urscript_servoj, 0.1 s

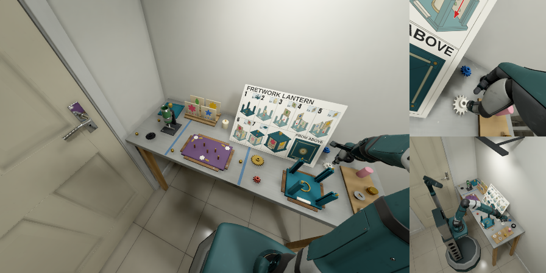R joints 22 18 112 13 0, 575 -188 63, 0 0 -100, 93 -37 0, 8, tips 16 31 123, 16 66 125, 6 43 74. Torso joints 473. Base. Head 25 49. Camera 11 206 622, 59 28 -75, 42 -91 0
servoj([0.3781, 0.3064, 1.9568, 0.2347, -0.0026])
rq_move(233)
set_thumb([0.016, 0.031, 0.123])
set_index([0.016, 0.066, 0.125])
set_middle([0.006, 0.043, 0.074])
set_torso([0.473])
set_base([0.000, 0.000, 0.0000])
set_head([0.4353, 0.8555])

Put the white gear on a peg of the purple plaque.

servoj([0.3826, 0.3419, 1.9689, 0.1868, 0.0007])
rq_move(232)
set_thumb([0.016, 0.027, 0.124])
set_index([0.016, 0.067, 0.126])
set_middle([0.006, 0.043, 0.075])
set_base([0.000, 0.000, -0.0001])
